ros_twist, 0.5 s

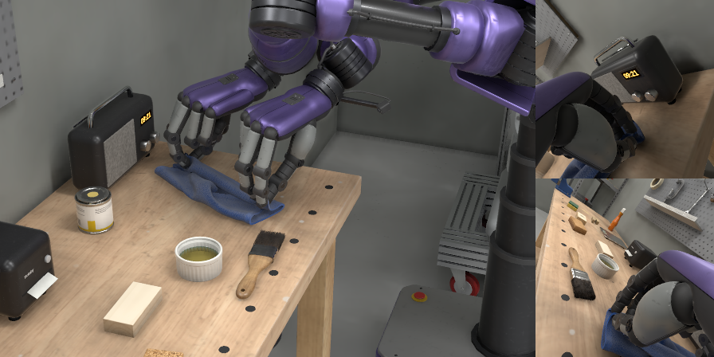R 525 544 51, 18 33 -93, 47 80 37, 0, tips 30 76 214, 42 99 219, 9 92 216, -18 75 98, -39 74 89. L 757 414 32, 22 27 -94, -60 -72 -35, 1, tips 28 -73 212, 40 -100 217, 10 -101 216, -17 -70 111, -37 -70 100. Camera -31 2022 940, 31 -82 -48, -94 -35 0

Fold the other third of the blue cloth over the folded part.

right_twist: {linear: {x: 0.001, y: 0.000, z: 0.000}, angular: {x: 0.00, y: 0.00, z: 0.00}}
right_gripper: {position: 0.000}
right_thumb: {thumb_x: 0.000, thumb_y: 0.000, thumb_z: 0.000}
right_index: {index_x: 0.000, index_y: 0.000, index_z: 0.000}
right_middle: {middle_x: 0.000, middle_y: 0.000, middle_z: 0.000}
right_ring: {ring_x: 0.000, ring_y: 0.000, ring_z: 0.000}
right_little: {little_x: 0.000, little_y: 0.000, little_z: 0.000}
left_twist: {linear: {x: 0.002, y: 0.006, z: 0.009}, angular: {x: 0.00, y: 0.00, z: 0.00}}
left_gripper: {position: 0.000}
left_thumb: {thumb_x: 0.004, thumb_y: -0.029, thumb_z: -0.011}
left_index: {index_x: -0.003, index_y: 0.021, index_z: -0.006}
left_middle: {middle_x: 0.000, middle_y: 0.019, middle_z: -0.007}
left_ring: {ring_x: 0.000, ring_y: -0.002, ring_z: -0.018}
left_little: {little_x: -0.001, little_y: -0.004, little_z: -0.016}
